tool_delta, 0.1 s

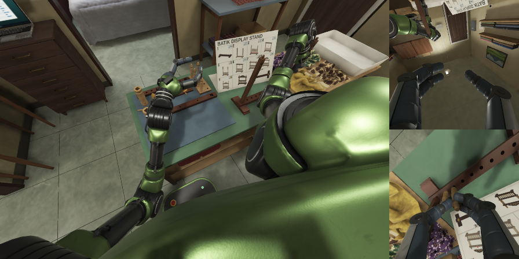R 531 524 655, -6 100 1, -100 -6 8, 4, tips 0 -10 145, 12 7 146, -12 14 146. L -3 311 442, 74 -23 63, -67 -27 69, 39, tips 0 29 145, 12 -28 146, -12 -27 146. Base. Head -26 61. Camera 673, 0 88 48, 100 0 0

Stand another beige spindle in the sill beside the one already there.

R500501501500500500496t500507497i500499499m500490496 L500500500500500500501t500500500i500500500m500500500 B500500500 E500500
